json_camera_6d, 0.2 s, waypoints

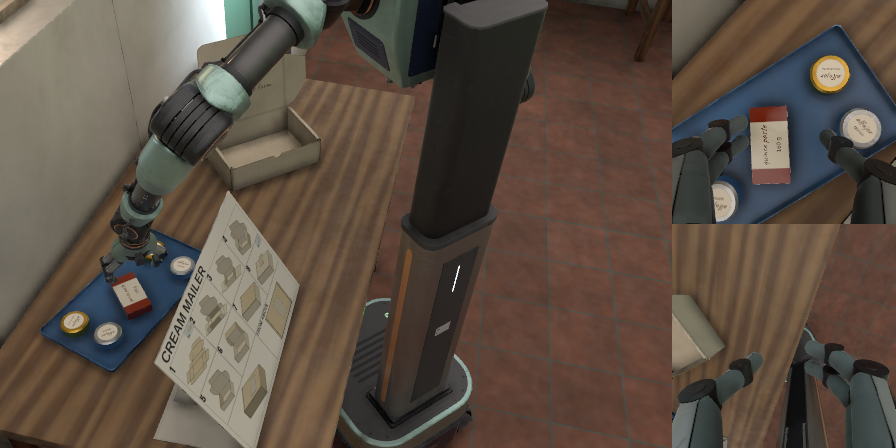R 177 -390 1772, -18 72 67, 98 5 21, 44, tips 0 -31 146, 12 30 146, -12 30 146. L -438 95 1431, -26 47 85, 88 -24 41, 75, tips 0 47 146, 12 -46 147, -12 -46 147. Base. Camera 1944, 5 -71 -70
{"right": {"position": [0.177, -0.390, 1.772], "rotation": [-0.113, -0.696, 0.709, 0.977, 0.053, 0.208], "gripper": 0.044, "thumb": [0.000, -0.031, 0.146], "index": [0.012, 0.030, 0.146], "middle": [-0.012, 0.030, 0.146]}, "left": {"position": [-0.438, 0.095, 1.431], "rotation": [-0.394, -0.851, 0.346, 0.881, -0.243, 0.406], "gripper": 0.075, "thumb": [0.000, 0.047, 0.146], "index": [0.012, -0.046, 0.147], "middle": [-0.012, -0.046, 0.147]}, "base": [0.000, 0.000, 0.000]}

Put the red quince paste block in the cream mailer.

{"right": {"position": [0.177, -0.390, 1.772], "rotation": [-0.113, -0.696, 0.709, 0.977, 0.052, 0.208], "gripper": 0.045, "thumb": [0.000, -0.031, 0.146], "index": [0.012, 0.031, 0.146], "middle": [-0.012, 0.030, 0.146]}, "left": {"position": [-0.447, 0.116, 1.410], "rotation": [-0.477, -0.821, 0.315, 0.826, -0.296, 0.480], "gripper": 0.076, "thumb": [0.000, 0.047, 0.145], "index": [0.012, -0.046, 0.147], "middle": [-0.012, -0.046, 0.146]}, "base": [0.000, 0.000, 0.000]}
